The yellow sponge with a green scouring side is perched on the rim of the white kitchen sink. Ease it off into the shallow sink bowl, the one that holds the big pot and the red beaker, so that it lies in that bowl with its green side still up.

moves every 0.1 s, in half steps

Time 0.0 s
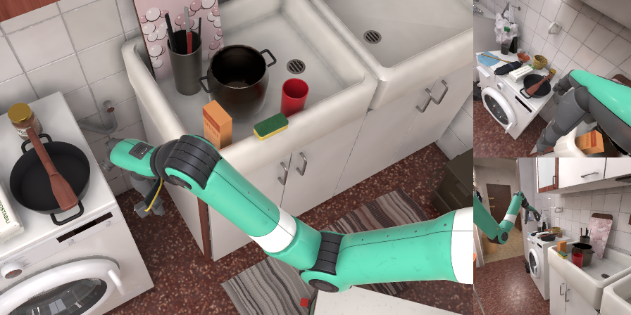C561 R452735366488599499427492568119t521486652i530630654m506630655

hold
R508502507501500503500t500506501i500494501m500494500
R522504517501502505500t500511501i500489501m500488500
R539506532505504512500t500511501i500488500m500488500
R558508544510504519500t500512500i500489500m500488500
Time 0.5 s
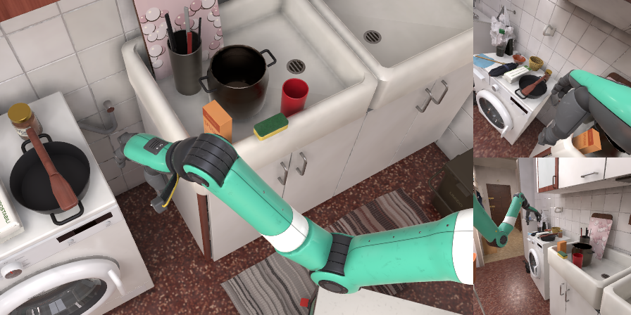C561 R458736371481598502429484568099t522498653i530617655m506618654

R569512553513506521500t500512500i500489500m500488500
R575514559513510521500t500512500i500488500m500488500
R577516562513510517500t500503500i500498500m500499500
R577514562512510511500t500512500i500493500m500497500
R576514564509510505500t500503500i500497500m500496500
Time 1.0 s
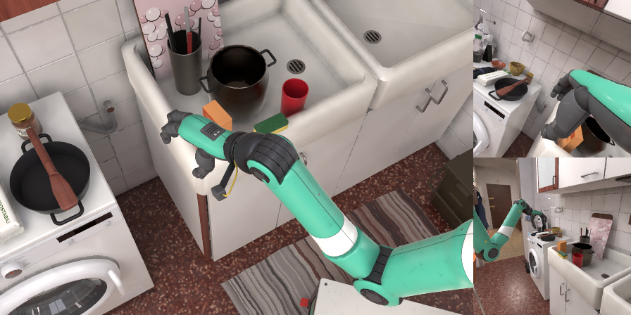C561 R478740388467593516438466571072t522513653i530604655m506607655

R575514563504510500500t500507500i500494500m500496500
R575514563503508499500t501515498i500488499m500491499
R574514565499508497500t500498500i500501500m500499500
R574512565497508498500
R574512565495508497500
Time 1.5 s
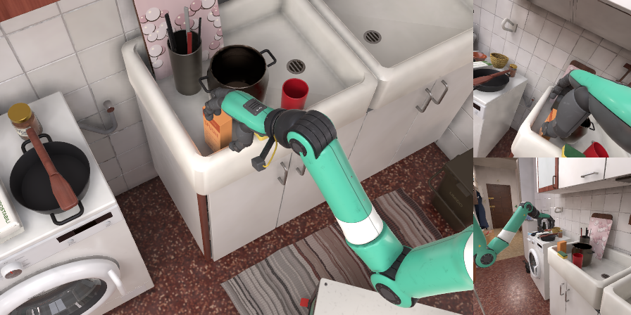C561 R499743406468593517444467576067t522515653i530602655m506603654

R575512566489508499500
R574514568484506500500
R574516568483506502500
R574520568479506504500
R572526568475504507500
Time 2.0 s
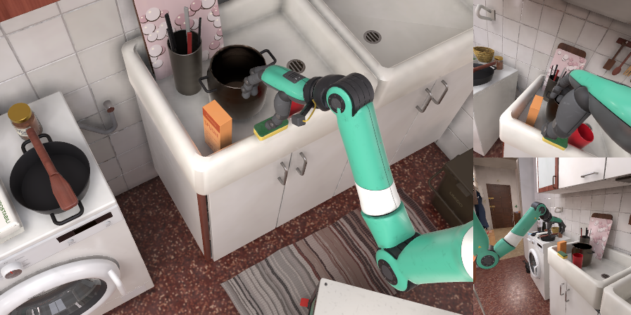C561 R520748425466594502448479583070t521513653i530603655m506603655

R571534566474502508500
R561544555481502510500
R544556544487502506500
R526554526
R508544509
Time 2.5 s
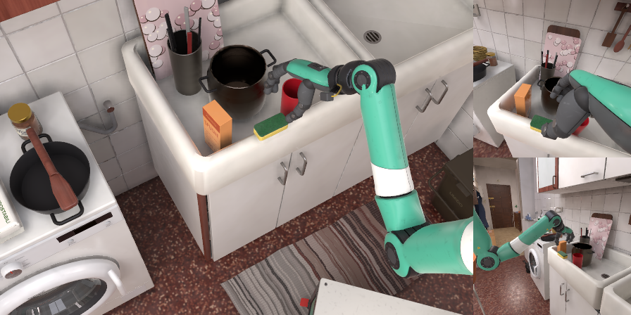C561 R532761436460591490450488586070t521513653i530603655m506603655

R500528500
hold
hold
hold
hold
R497516501t500503500i500497500m500497500
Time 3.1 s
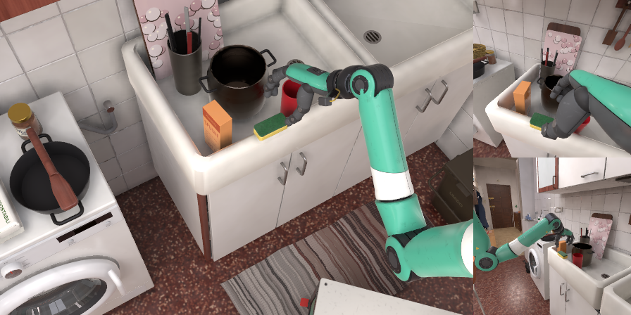C561 R532764436461591490450488586070t521513653i530603655m506603655

R493536501t500505500i500495500m500495500
R488556500m500495500
R488568500499502502500t500501500i500499500m500499500
R489566499t500506500i500496500m500498500
R492552498t500501500i500499500m500499500
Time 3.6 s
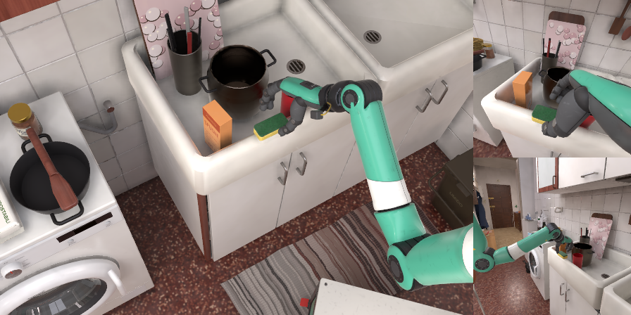C561 R529779436460591490451488586061t522518653i530598655m506599655

R494540499t500503500i500497500m500498500
R496530500t500499500i500501500
R498516499
Ri500501500
Rm500501500
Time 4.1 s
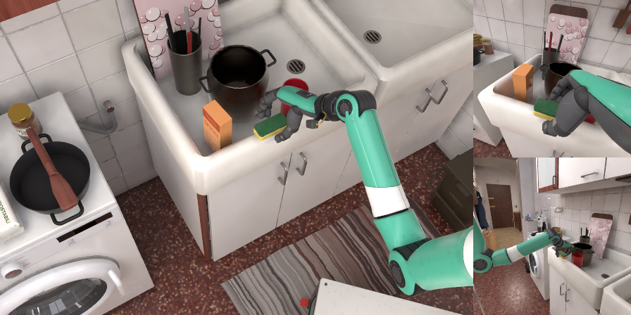C561 R528786436460591490451488586058t522519653i530597655m506597655

hold
Rt500503500i500497500m500497500
Rt500508500i500491500m500491500
Rt500512500i500488500m500488500
Rt500507500i500493500m500493500
Rt500503499i500498499m500499499
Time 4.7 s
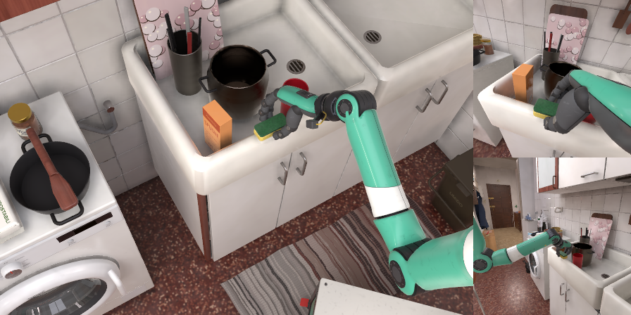C561 R528786436460591490451488586038t522528654i530587655m506587655

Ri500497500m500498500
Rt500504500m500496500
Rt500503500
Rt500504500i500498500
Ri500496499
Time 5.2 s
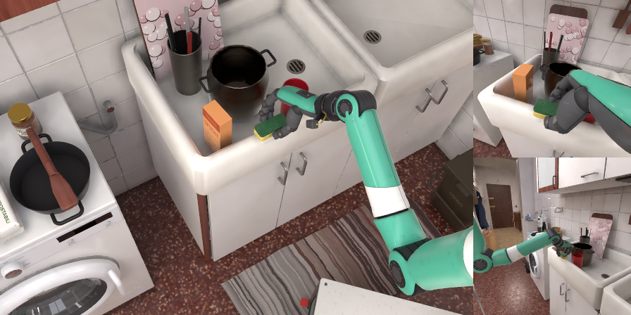C561 R528786436460591490451488586034t522530653i530584655m506584655

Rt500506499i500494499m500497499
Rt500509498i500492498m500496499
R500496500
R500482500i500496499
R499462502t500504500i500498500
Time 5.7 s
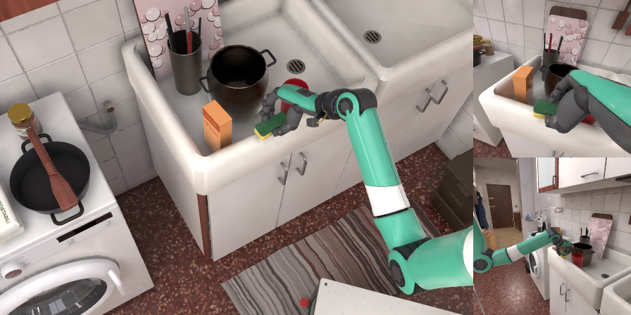C561 R528783436460591490451488586026t522534652i530579654m506582654

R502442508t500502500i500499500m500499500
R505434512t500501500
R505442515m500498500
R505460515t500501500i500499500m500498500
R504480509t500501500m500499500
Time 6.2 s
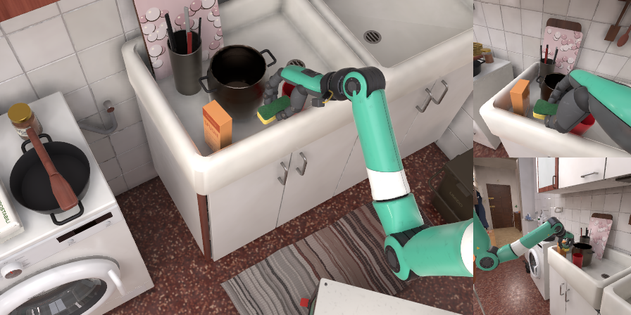C561 R529769439460591490451488586028t521532653i530580654m506581655

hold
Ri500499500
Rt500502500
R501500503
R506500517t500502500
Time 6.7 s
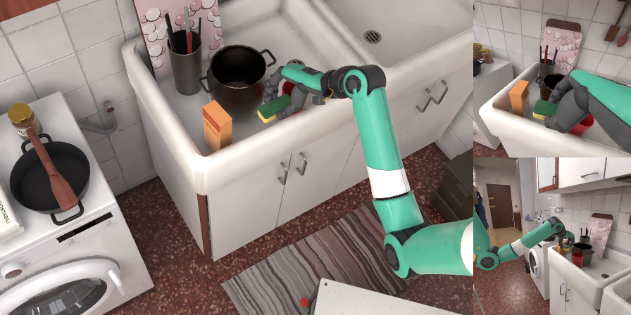C561 R530768440460591490451488586030t521531654i530581655m506582655

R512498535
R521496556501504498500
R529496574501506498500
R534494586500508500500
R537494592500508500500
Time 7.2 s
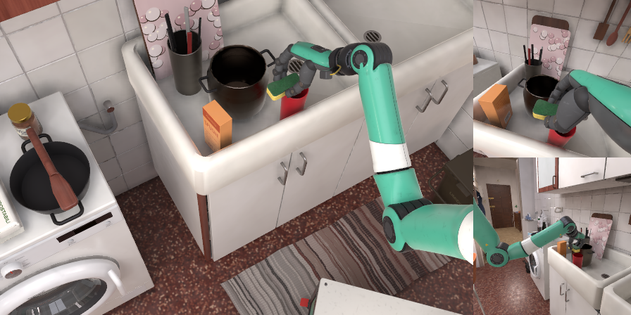C561 R537768459460591491455489588030t521531654i530581655m506582655

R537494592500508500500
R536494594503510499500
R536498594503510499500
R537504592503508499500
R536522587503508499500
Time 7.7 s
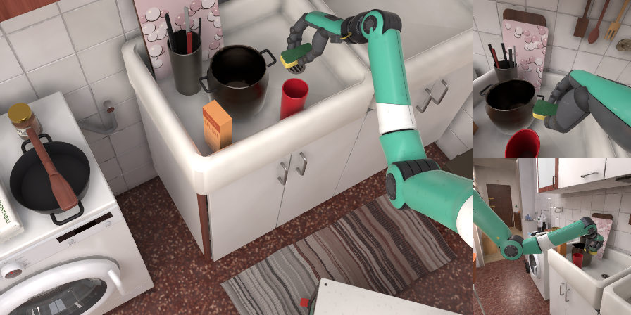C561 R547768485459591494461489591030t521531654i530581655m506582655

R531542580502508501500
R521568556503508499500
R512588532503506499500
R505600512
R502600504
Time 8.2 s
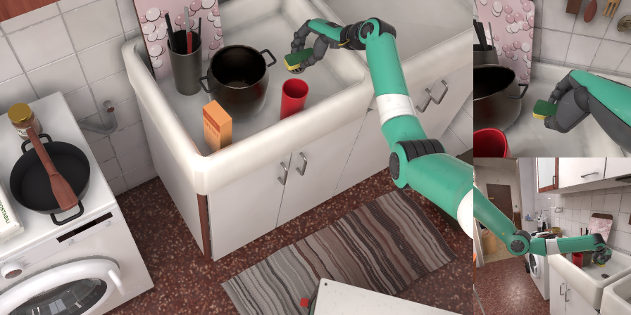C561 R551790497459591495464489593030t521531654i530581655m506582655

R501596498
R501586498
R499568497
R498550499
R500536500
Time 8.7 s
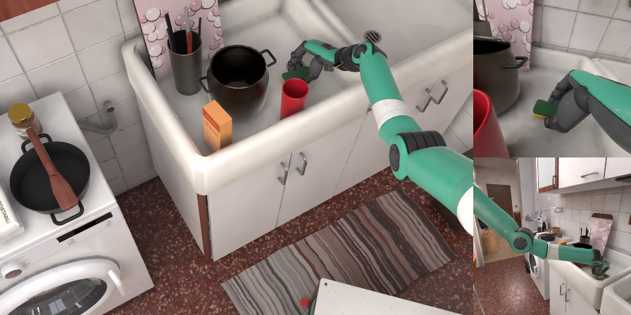C561 R551809497459591496465488593030t521531654i530581655m506582655

R500528500
R500516500
hold
hold
hold
Rt500499500i500503500m500503500
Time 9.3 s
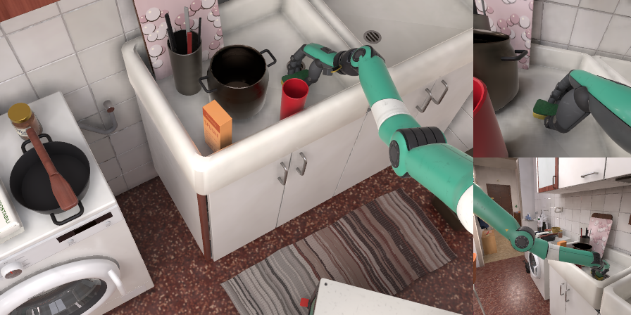C561 R551812496459591497465488593030t521531654i530581655m506582655

Rt500493500i500511500m500510500
Rt500489500i500515500m500514500
Rt500489499i500512500m500512500
Rt500491499
Rt500494499
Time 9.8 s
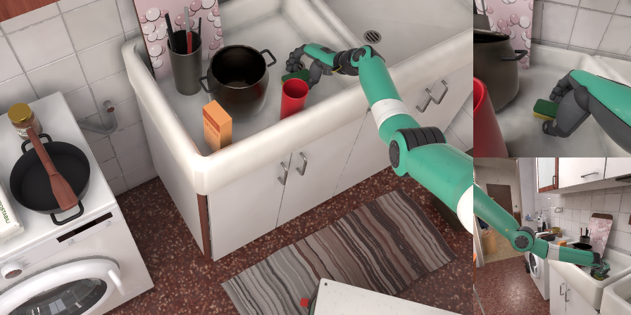C561 R551812496459591496465488593058t521518653i530597655m506597655

Rt500496500
R500498500
R500484500
R500468500t500502500
R500446500t500503500
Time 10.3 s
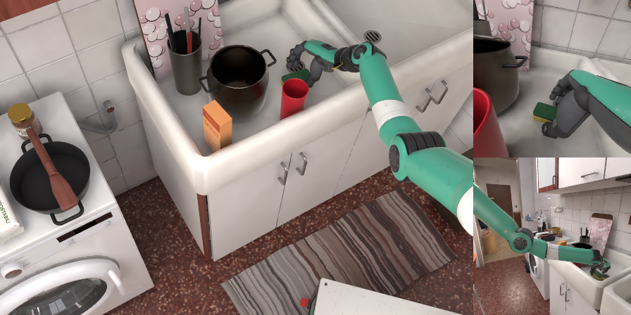C561 R551807496459591497465488593061t521516653i530597655m506597655

R499430497t500503500
R499412497
R501402494
R504398484
R508402474
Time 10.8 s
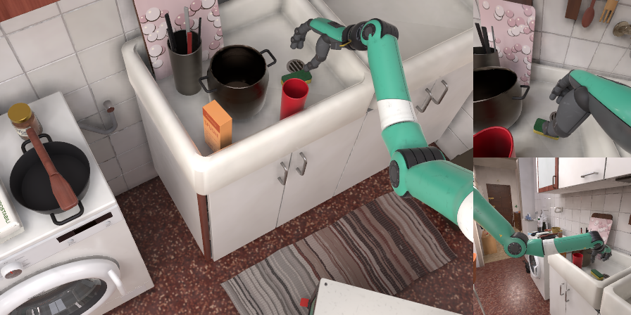C561 R552781494459591497465487593059t521518653i530597655m506598655

R510410466
R510422462
R509442468
R506462478
R501482489
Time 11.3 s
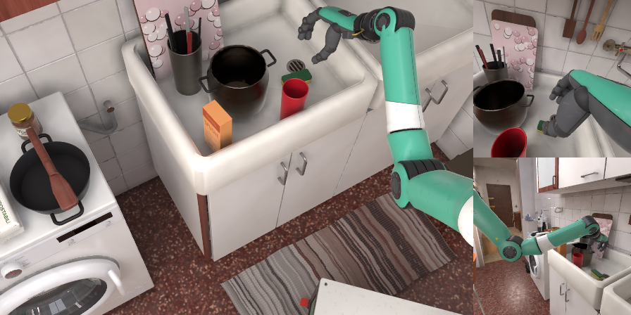C561 R554765486459591497465487593059t521518653i530597655m506598655

R499494497
hold
hold
hold
hold
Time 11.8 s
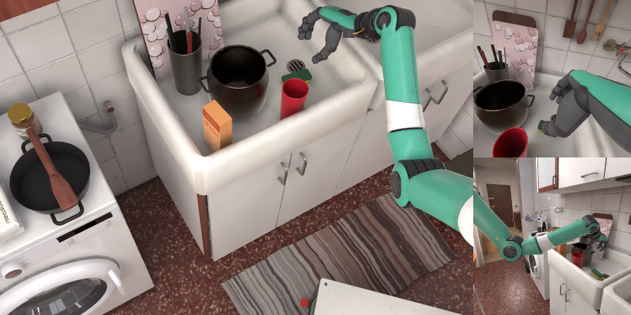C561 R554765486459591497465488593059t521518653i530597655m506598655

hold
hold
hold
hold
hold
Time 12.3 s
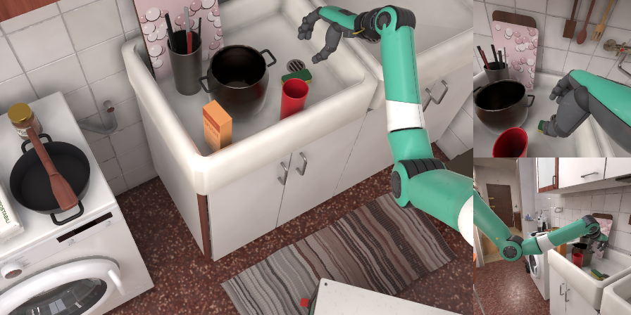C561 R554765486459591497465488593059t521518653i530597655m506598655

done
